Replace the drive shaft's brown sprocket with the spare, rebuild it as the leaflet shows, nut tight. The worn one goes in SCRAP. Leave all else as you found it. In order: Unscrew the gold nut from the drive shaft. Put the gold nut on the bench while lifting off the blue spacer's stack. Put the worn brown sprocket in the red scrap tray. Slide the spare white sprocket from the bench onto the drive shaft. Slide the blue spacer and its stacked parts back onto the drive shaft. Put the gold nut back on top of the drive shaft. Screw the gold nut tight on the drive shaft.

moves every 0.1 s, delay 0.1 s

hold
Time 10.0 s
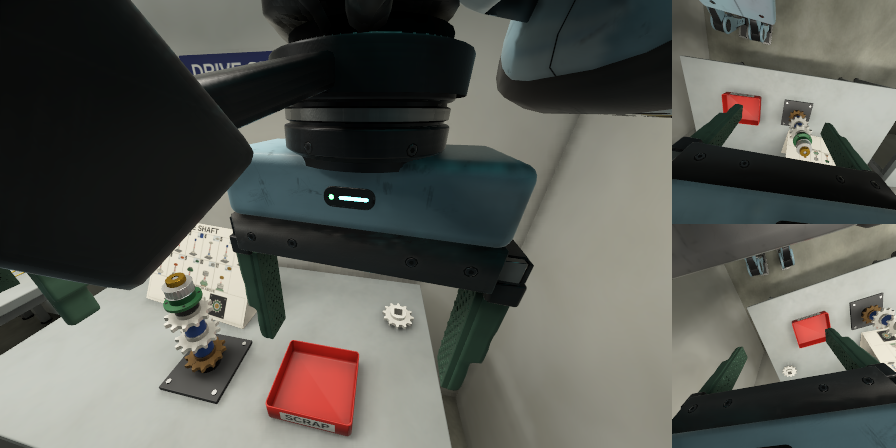C527 R505540274500600500404500527110e579503261 L432542288500600500404500527110e369511251 E516527

Re499504504
Re498511509
Re497516512
hold
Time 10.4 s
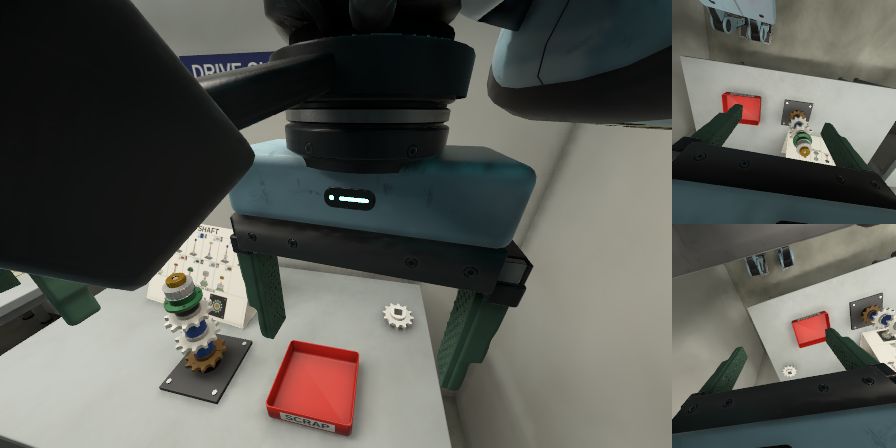C527 R505540274500600500404500527110e579505263 L432542288500600500404500527110e369511251 E516527

Re499505504
hold
hold
hold
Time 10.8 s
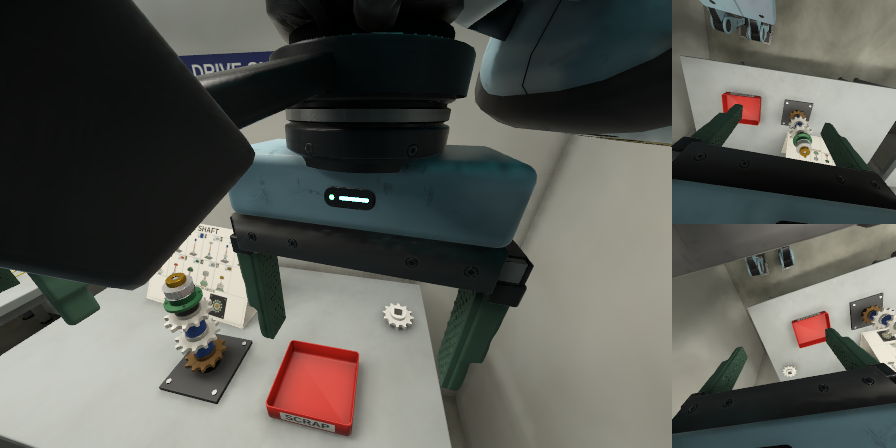C527 R505540274500600500404500527110e578509266 L432542288500600500404500527110e369511251 E516527

hold
B500501501
B500504502
B500509503
B500513505
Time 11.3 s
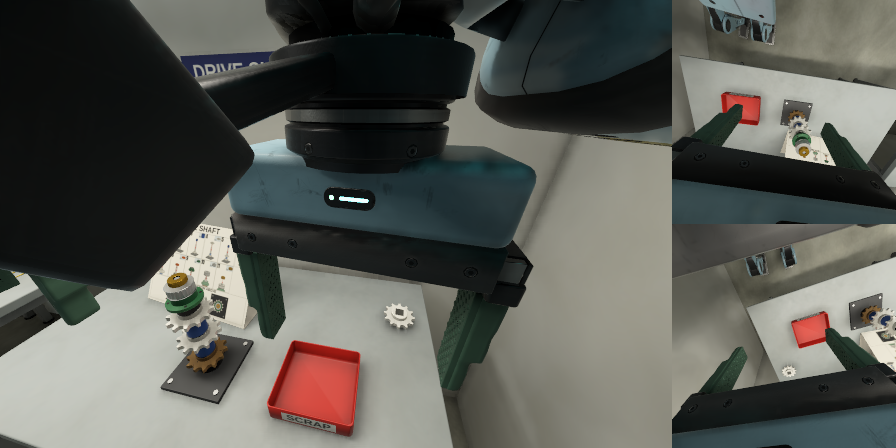C527 R505540274499600500404499527110e578509266 L432542288499600500404499527110e369511251 E516527

B499517508
B499520509
B499524510
B499527512
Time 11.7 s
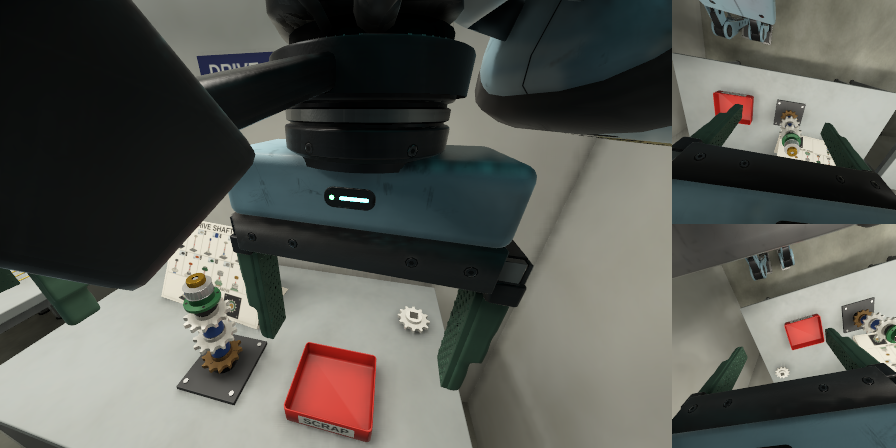C527 R505540274499600500404500527110e580509265 L432542288500600500404500527110e371511251 E516527

B499529513
B499531514
B498534515
B498536515
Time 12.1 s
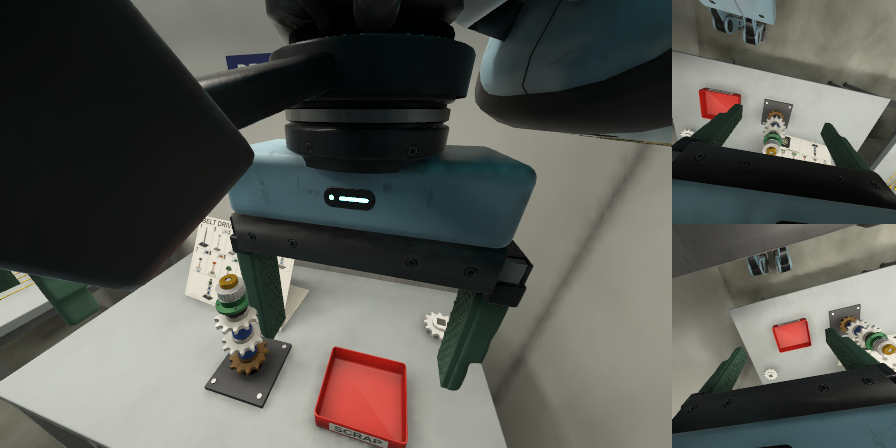C527 R505540274499600500404500527110e580509265 L432542288500600500404500527110e371511251 E516527

B499536516
B499537517
B498538517
B498538516
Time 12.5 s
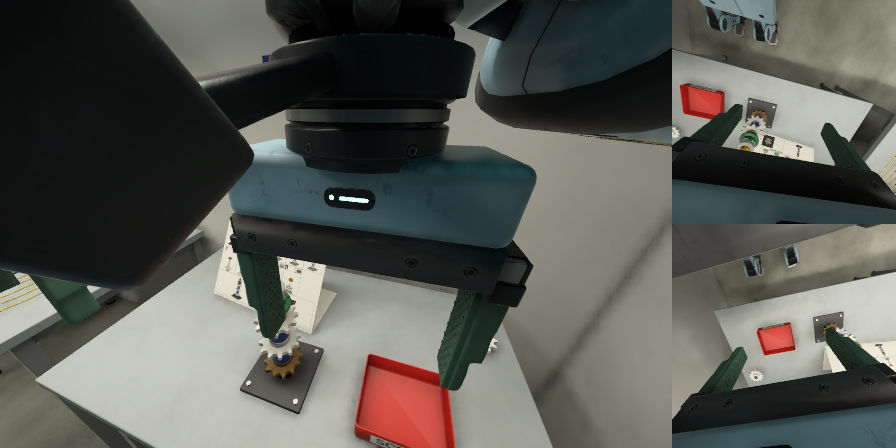C527 R505540274500600500404500527110e581509264 L432542288500600500404500527110e372511251 E516527

B498537516
B499536516
B499534515
B499533514
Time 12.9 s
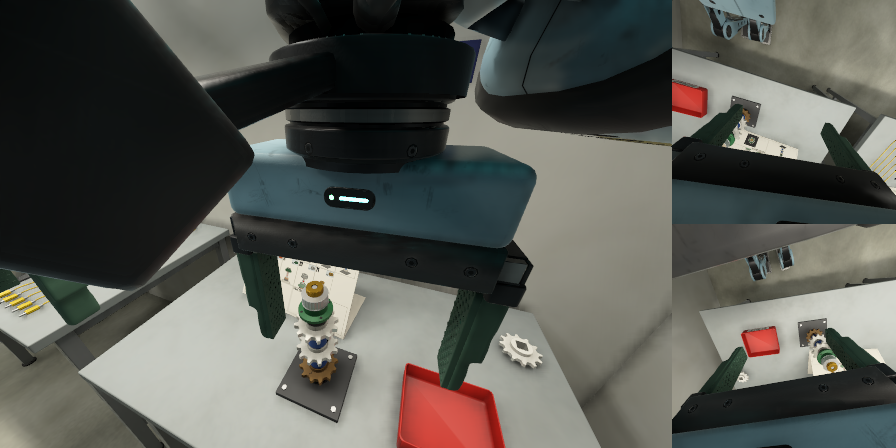C527 R505540274500600500404500527110e581509265 L432542288500600500404500527110e372511251 E516527

B499531513
B499528512
B499525511
B499521510
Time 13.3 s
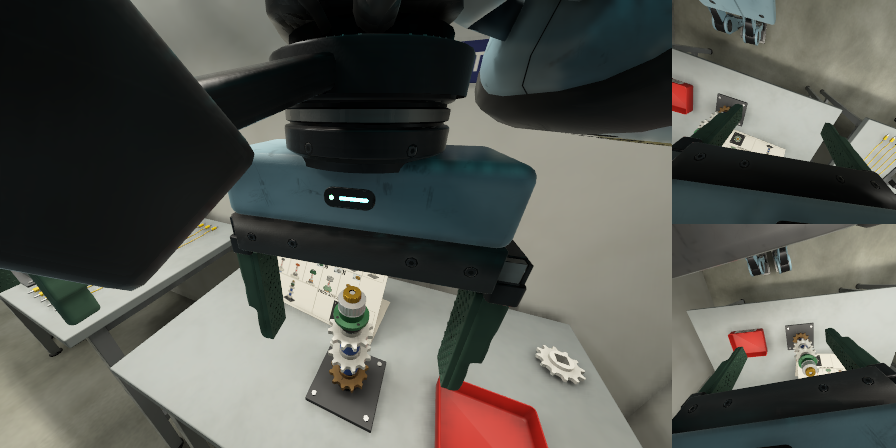C527 R505540274500600500404500527110e580509265 L432542288500600500404500527110e371511251 E516527

B499518508
B499514506
B500510505
B500507503
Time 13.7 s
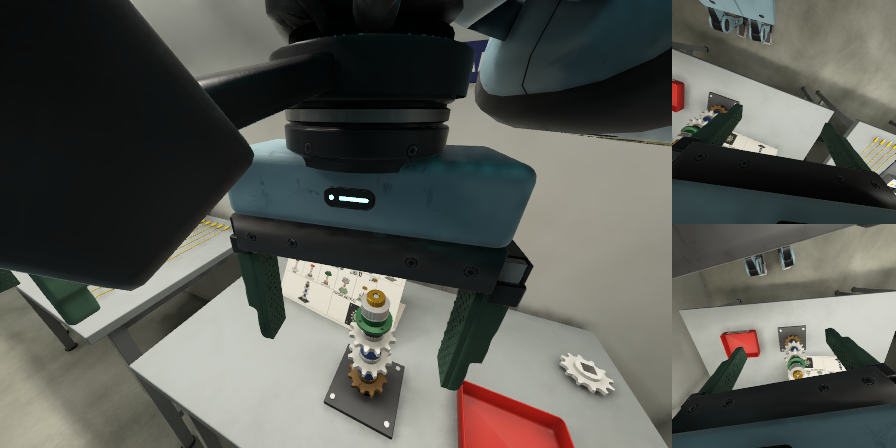C527 R505540274500600500404500527110e579509265 L432542288500600500404500527110e370511251 E516527

hold
hold
hold
hold
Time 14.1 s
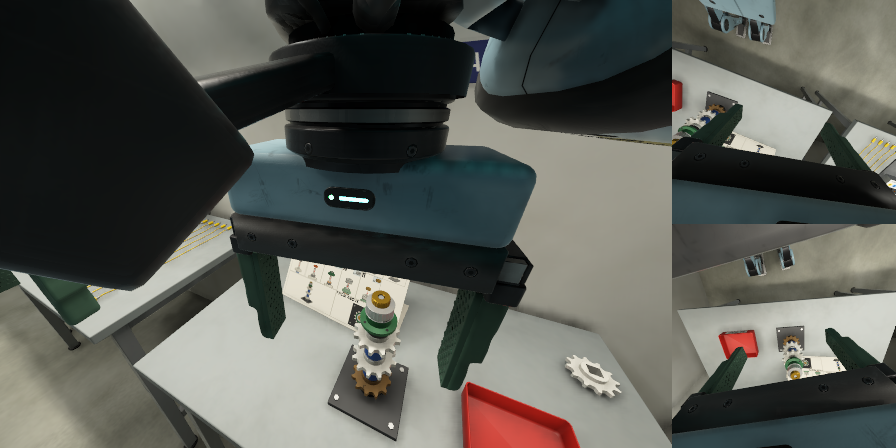C527 R505540274500600500404500527110e578509266 L432542288500600500404500527110e369511251 E516527

hold
hold
R500502506498505501460 L502503500498497501466
R500504514496512502460 L505508501494492501500
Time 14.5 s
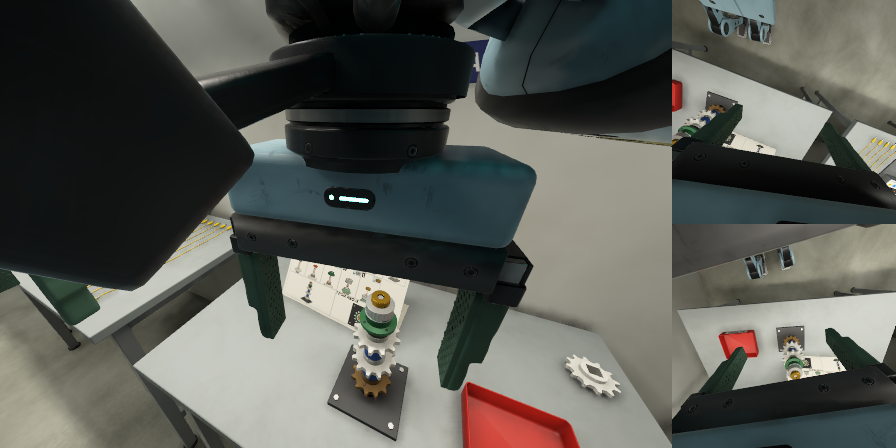C527 R505540274499600499404500528110e578509266 L432542288500600500403500526110e370511251 E516527

R500508527492522504460 L509515502489485502500
R499512537490531506469 L513521503484479502500
R499514545490539508500 L517525504480473500500
R498514548491544510500e508513505 L520527505477470498500
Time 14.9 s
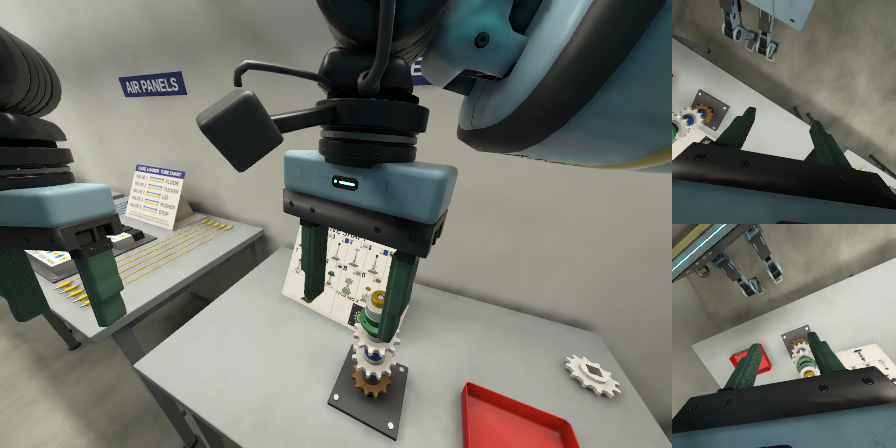C527 R504544287490599489422499562062e579513268 L437550289500598480400500501076e374506254 E516527

R499514547493547511500e512510502 L522528505477469495500
R500513545496547510500e514509500 L523527505478469493500
R501512541499547509500e516505497 L524526506479469490500
R503511539500547508500e514499495 L525526508481469487500
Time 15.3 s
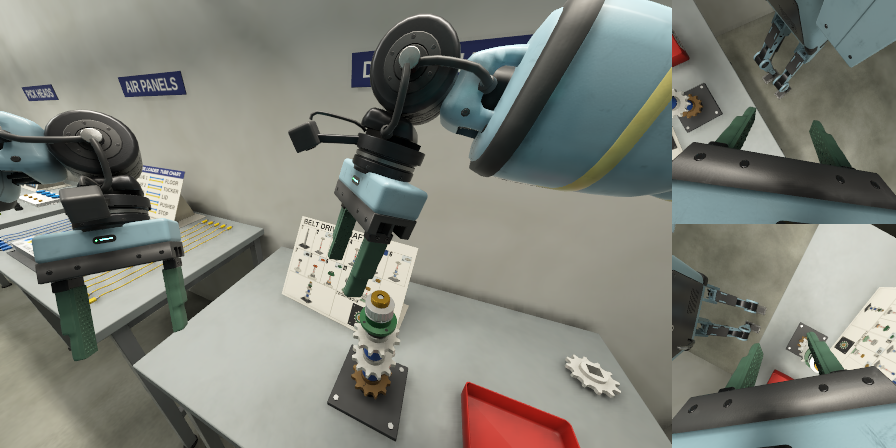C527 R504550307468595494481500598062e583518270 L447562292524585453411499455076e379505264 E516527

R504510535501547506500 L526526509482469485500
R506510532502548504500 L526526510484469483500e479537503
R508509527502548502500 L525525512486469481500e475545497
R510508522501548500500 L525524513489469479500e473553491
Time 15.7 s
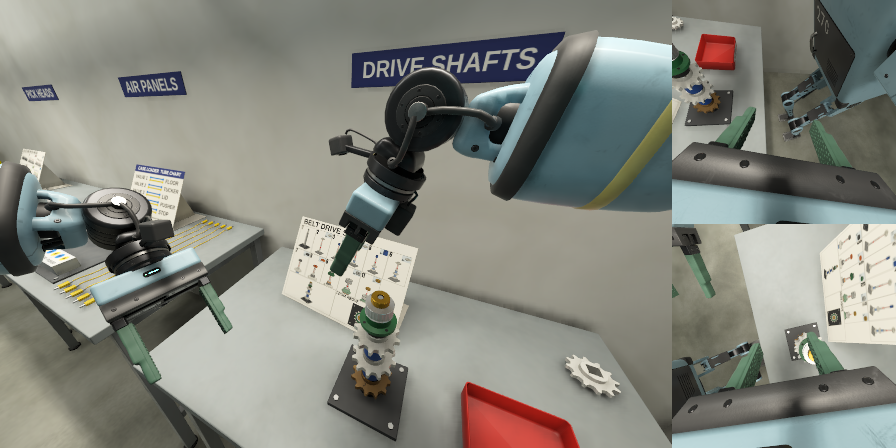C527 R506556322466592519551501586062e587516267 L458574297564562454441500419076e373518269 E516527

R512508517499549499500 L525524515491469478500e473562486
R513508512498549499500 L524523516494470477500e479561485
R514507507496548499500 L524524517496472479500e488558488
R514507503494548499500 L523527519499476482500e494564491
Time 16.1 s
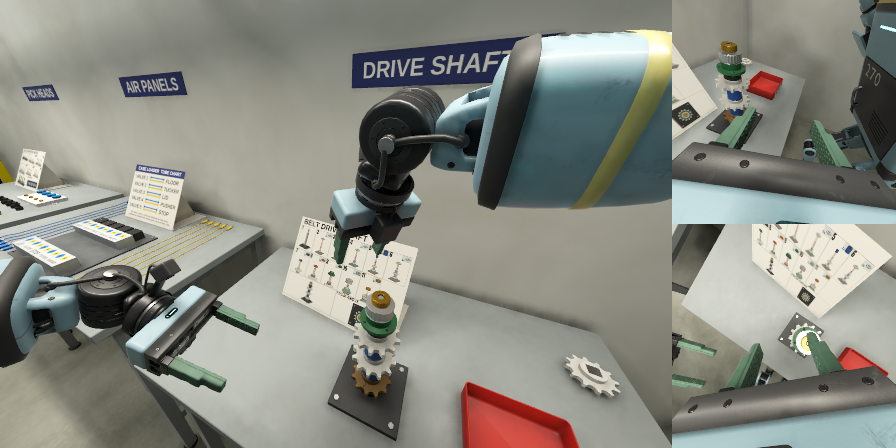C527 R512560329489593534596501529062e581507264 L469585304594530484484500401076e363543264 E516527

R514508500492547500500 L522530520501482486500e501576493
R512506499492546502500 L523530521501486489500
R511505498493546503500 L524533522501492493500
R512508498493547504500 L526539522501497496500
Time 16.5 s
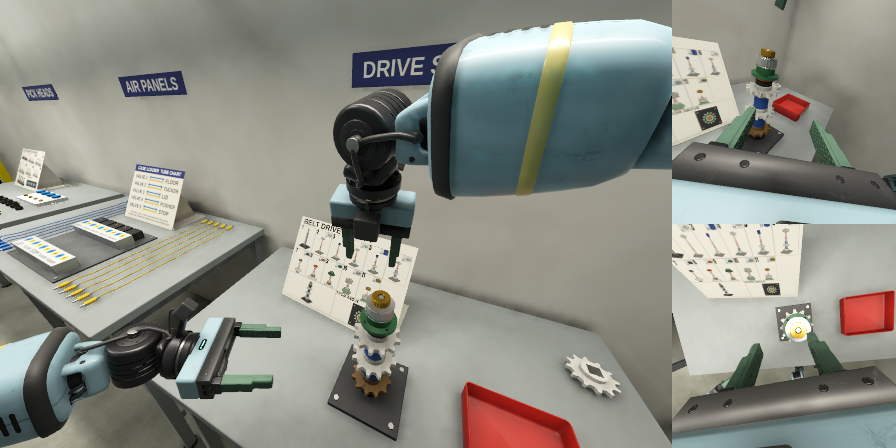C527 R517562329509597523591501460062e570503264 L478598312599511509509499400076e363573261 E516527

R511508498494548506500 L528543523501502500500
R510508499495548507500 L528546523501505503500
R509509499496548508500e498503502 L529546523501507505500
R507513499498547508500e506506504 L529545522500508505500
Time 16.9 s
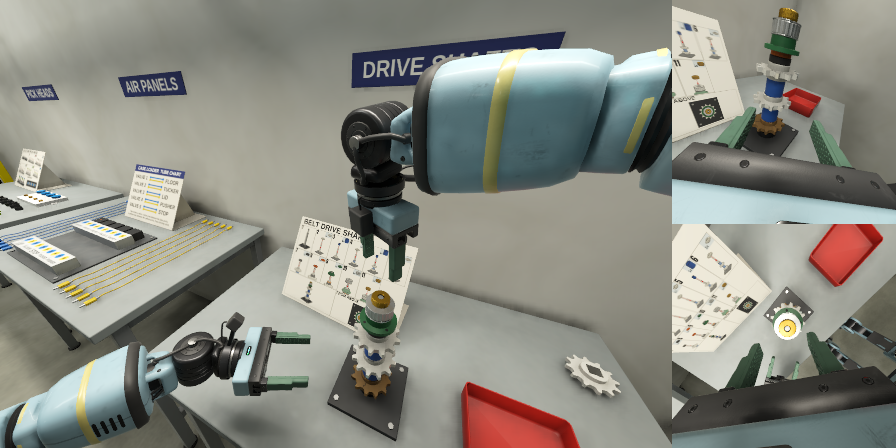C527 R522566329511599505540500408062e565506266 L490618322599511504504500400076e376596268 E516527

R505519500499543507500e512510506 L530535516500506504500
R503526501500539507500 L532525509500503503500
R501524501501529505500 L526514504500501502500
R499518499501518503500 L518506501
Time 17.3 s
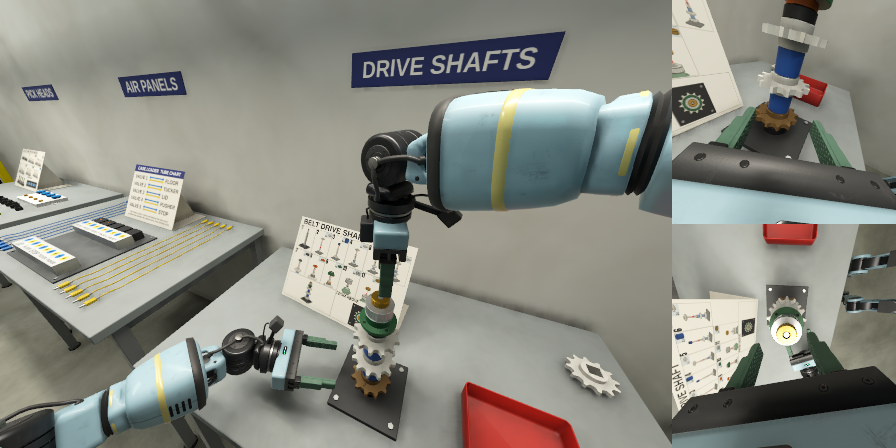C527 R524575329502600500479500402062e569509267 L503632329599516496496500400076e393606278 E516527

R499510499501509502500 L510501500
R500503500500503501500 L503501500500500500500
hold
hold
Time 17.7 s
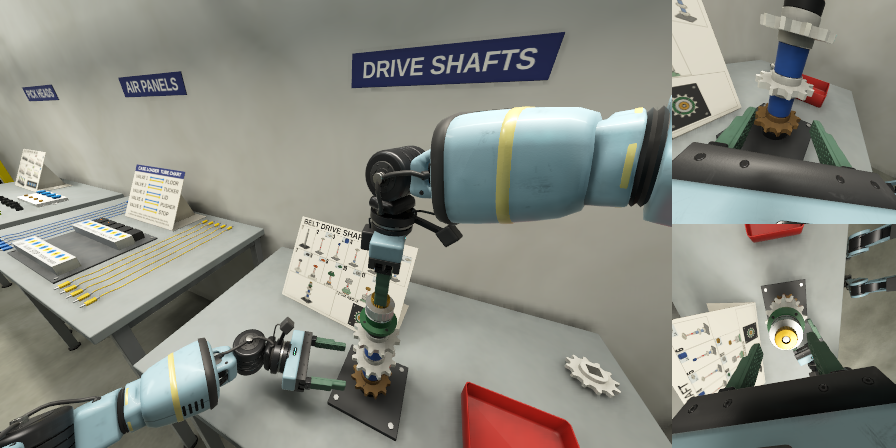C527 R524579329500600500467500406062e570510268 L507633329599517496496500400076e397608280 E516527

L500499500
hold
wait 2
E495502
E474511
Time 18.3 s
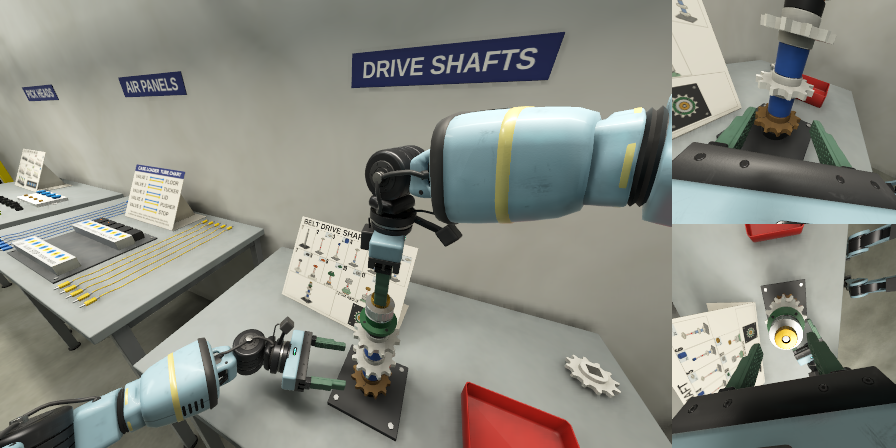C527 R523579329500600500467500405062e570510268 L507633329599517496496500400076e397608280 E516527

E442523
E412535
E396541
E401540
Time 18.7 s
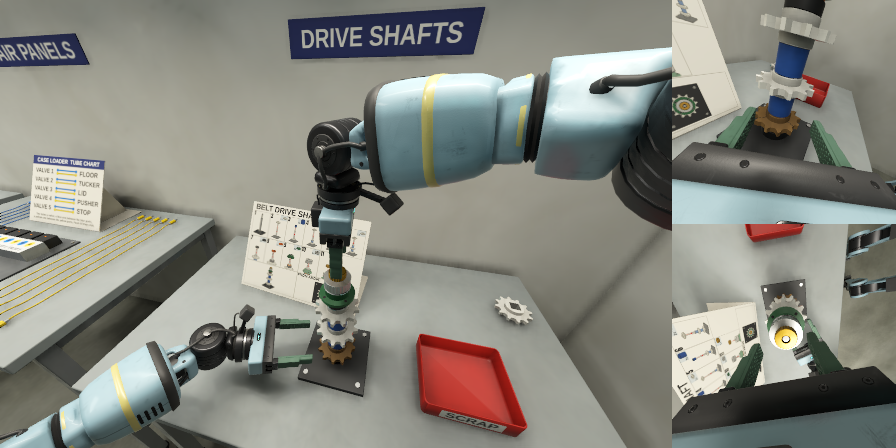C533 R497576331500600500492500400062e558507284 L481631327596517521522500402076e387606252 E501533

E425530
hold
hold
hold
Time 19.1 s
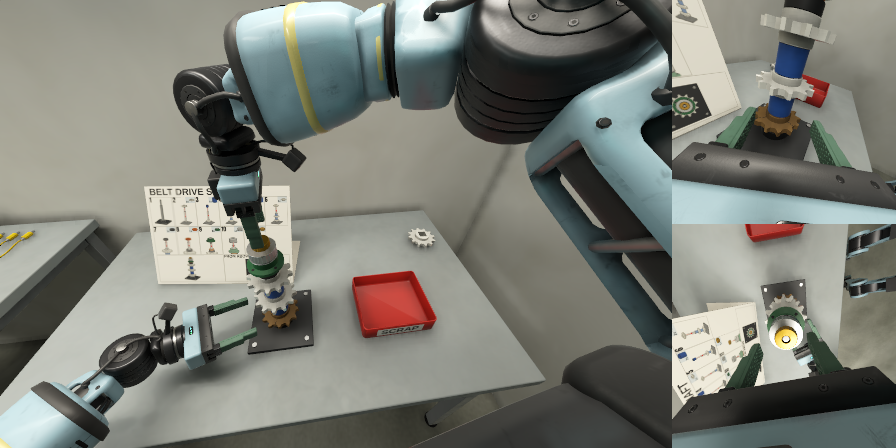C540 R466573325500600500523500403062e538505299 L451628316585517550550500414076e385603216 E484540

hold
hold
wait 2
R499503500 L505501504
R499505499 L512502509
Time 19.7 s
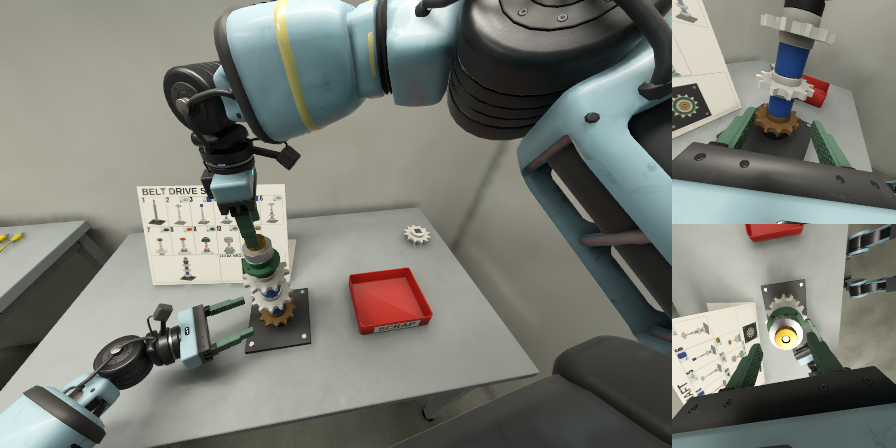C540 R464573324500600500524500403062e537504299 L451628316585517551551500414076e385603215 E483540

R499508499 L521503516
R498511499 L528504520499500500500
R498512499 L529505520
R499510499 L526505517
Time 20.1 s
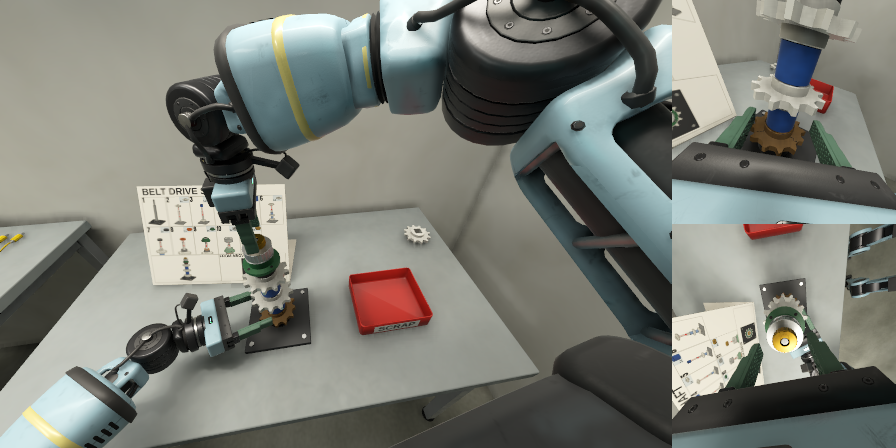C540 R464577324500600500524500403062e536506300 L461629323585517550551499414076e390605222 E483540

R500507499 L519504512
R500505500 L512503507
R500503500 L505501503
L502500501
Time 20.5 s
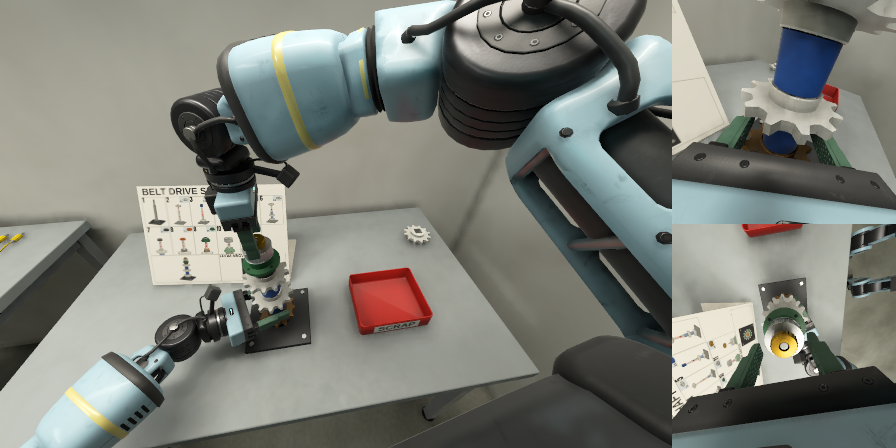C540 R463580324500600500524500403062e535507300 L468631328585517550551499414076e395607229 E483540

hold
hold
R500500500500500500460 L500500500500500500460
R500500500500500500460 L500500500500500500460
R500500500500500500460 L500500500500500500460
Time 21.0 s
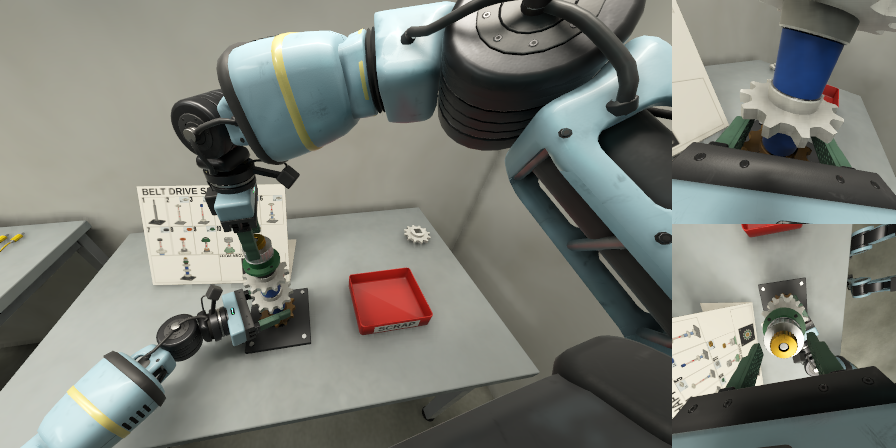C540 R463581323500600500524500403056e535507300 L468631328585517550551499414070e396607229 E483540

R500500500500500500460 L500500500500500500460
L500500500500500500460
L500500500500500500490
R500500501500496500500 L500500500500500500490
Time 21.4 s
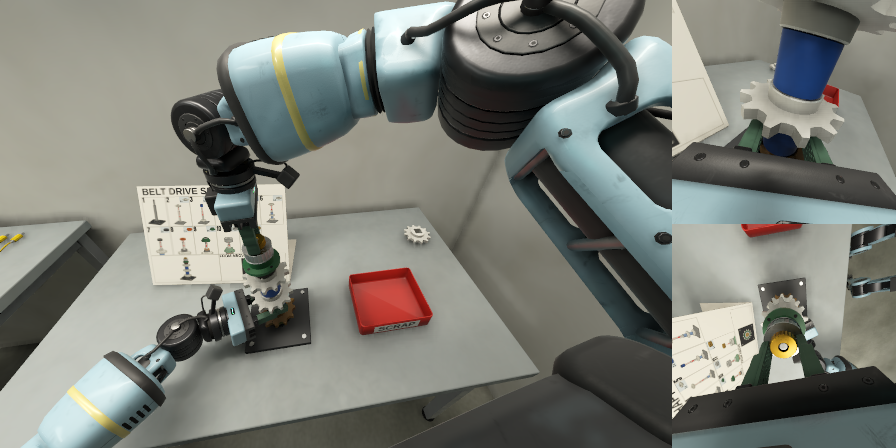C540 R464581323500600500524500403035e536507300 L468631328585517551551499414044e396607229 E483540

R500500501501477500500 L500500500500500500490
R500500501501456500500
R501500501500446499500
R500500502501444499500
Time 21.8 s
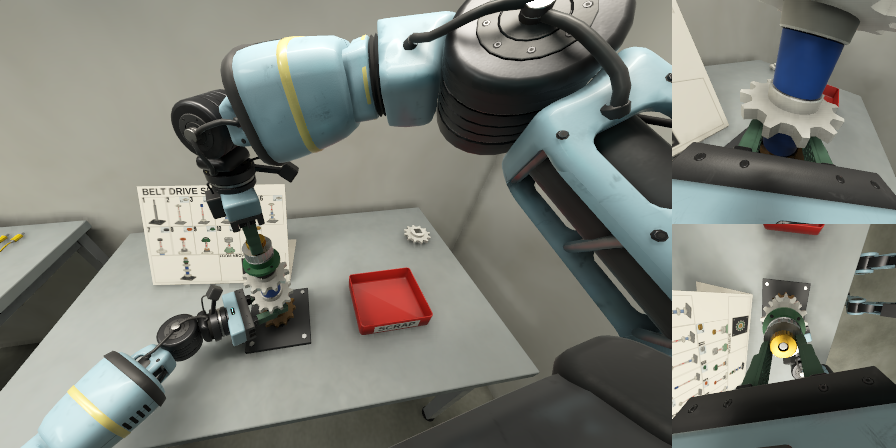C540 R464581323500600499554500416035e537509302 L468631328585517551551499414044e396607229 E483540

R500501502501444499500
R500501502501444499500
R499501503501445499500
R499501503501445499500e501508504
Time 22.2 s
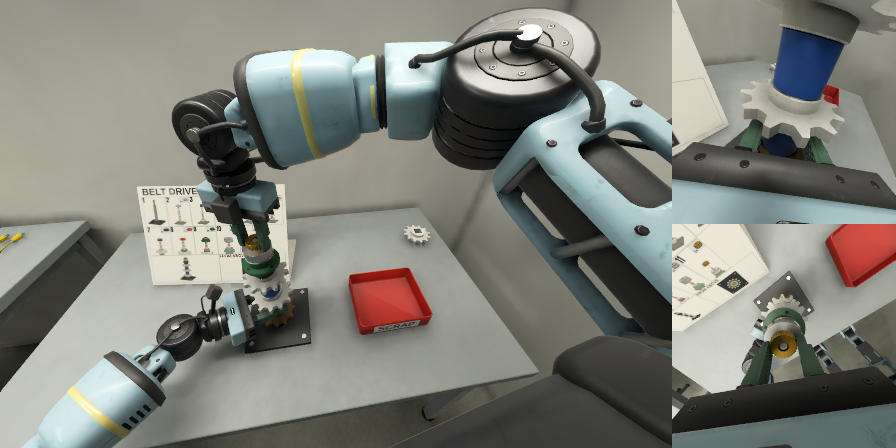C540 R464580323500600499599500485034e539514306 L468631328585517551551499414044e395607229 E483540

R498501503501444499500
R498501503501444499500
R497501503501444500500 L500500500
R497501502501445500500
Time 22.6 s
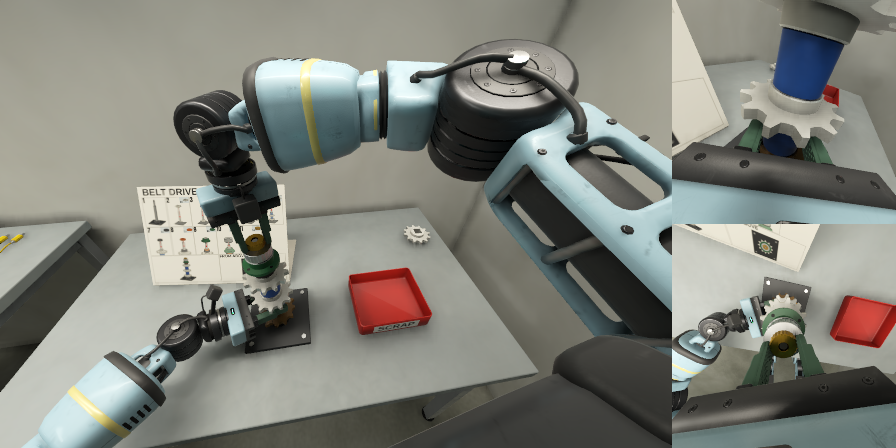C540 R464580323500600499577500563034e539518308 L468631328584517551552499414044e395608229 E483540

R496501502501445500500
R496501501501445500500e498507502
R496501501501445500500e498507502
R496502500501444500500e499507502
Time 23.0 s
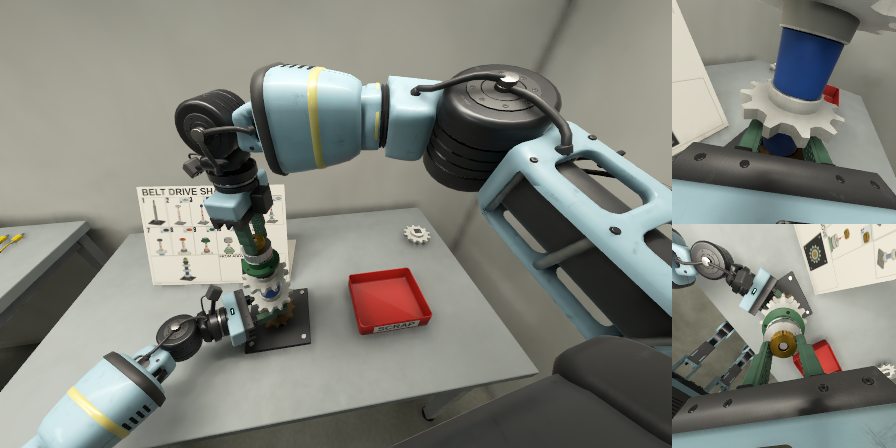C540 R464580324500600499505501600034e540522310 L468631328585517551551499414044e395607229 E483540

R496502499500444500500e499505501
R496502499500444500500e498508502
R496502498500444500500e498508502
R496502498500444500500
